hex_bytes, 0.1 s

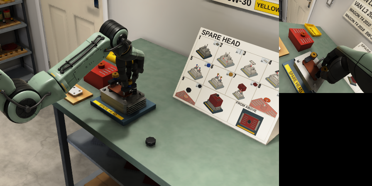R -43 645 1124, 1 100 -1, 43 0 90, 16, tips 21 39 148, 31 74 149, 7 74 150, -13 50 70. Base. Camera 785, 0 53 85, 100 0 0

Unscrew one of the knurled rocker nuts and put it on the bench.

7FA8048058047FD637FDA7F97F3806804814806800800800800800800800800800
